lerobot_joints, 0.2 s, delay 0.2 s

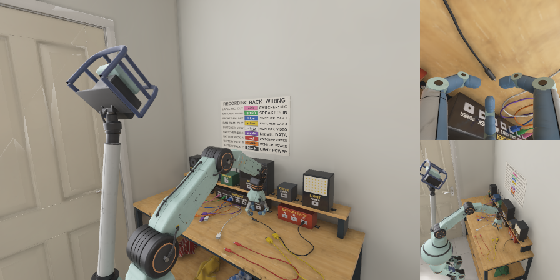R joints -1 41 68 9 59 -113, 614 45 44, 5 13 -99, -34 94 11, 34, tips 0 -25 133, 22 13 133, -22 12 133. Torso joints 233. Base. Camera -327 -534 628, 72 68 -15, 68 -73 -5
{"j1.pos": -1.1, "j2.pos": 41.0, "j3.pos": 67.7, "j4.pos": 8.6, "j5.pos": 58.9, "j6.pos": -112.7, "grip.pos": 24, "thumb_x.pos": 0.0, "thumb_y.pos": -25.4, "thumb_z.pos": 132.8, "index_x.pos": 21.7, "index_y.pos": 12.6, "index_z.pos": 132.8, "middle_x.pos": -21.7, "middle_y.pos": 12.4, "middle_z.pos": 132.5, "t1.pos": 232.7, "forward.pos": 0.0, "left.pos": 0.0, "turn_left.pos": 0.0}

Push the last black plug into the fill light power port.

{"j1.pos": 0.2, "j2.pos": 42.3, "j3.pos": 67.8, "j4.pos": 9.1, "j5.pos": 57.8, "j6.pos": -115.4, "grip.pos": 19, "thumb_x.pos": 0.0, "thumb_y.pos": -23.0, "thumb_z.pos": 131.8, "index_x.pos": 19.1, "index_y.pos": 11.1, "index_z.pos": 131.2, "middle_x.pos": -19.1, "middle_y.pos": 10.9, "middle_z.pos": 131.0, "t1.pos": 232.6, "forward.pos": 0.0, "left.pos": 0.0, "turn_left.pos": 0.0}
